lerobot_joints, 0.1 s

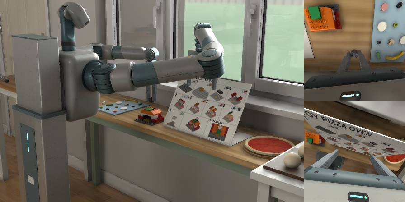R joints 107 60 -86 106 -76 106 -139, 543 -375 242, 0 0 -100, 13 -99 0, 128. L joints 91 20 -90 89 90 -90 -105, 642 50 77, 1 0 -100, -11 99 0, 30. Torso joints 554. Base. Camera -1017 -1534 692, 70 67 -26, 69 -72 0
{"right_j1.pos": 107.4, "right_j2.pos": 60.0, "right_j3.pos": -86.0, "right_j4.pos": 106.2, "right_j5.pos": -76.0, "right_j6.pos": 105.6, "right_j7.pos": -138.8, "right_grip.pos": 100, "left_j1.pos": 90.8, "left_j2.pos": 19.8, "left_j3.pos": -89.9, "left_j4.pos": 88.8, "left_j5.pos": 90.2, "left_j6.pos": -90.1, "left_j7.pos": -104.8, "left_grip.pos": 24, "t1.pos": 554.2, "forward.pos": 0.0, "left.pos": 0.0, "turn_left.pos": 0.0}

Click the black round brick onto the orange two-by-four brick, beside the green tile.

{"right_j1.pos": 107.6, "right_j2.pos": 59.8, "right_j3.pos": -85.9, "right_j4.pos": 106.1, "right_j5.pos": -75.8, "right_j6.pos": 105.8, "right_j7.pos": -138.8, "right_grip.pos": 100, "left_j1.pos": 92.9, "left_j2.pos": 16.2, "left_j3.pos": -89.5, "left_j4.pos": 94.1, "left_j5.pos": 92.7, "left_j6.pos": -90.8, "left_j7.pos": -91.3, "left_grip.pos": 15, "t1.pos": 551.9, "forward.pos": 0.0, "left.pos": 0.0, "turn_left.pos": 0.0}
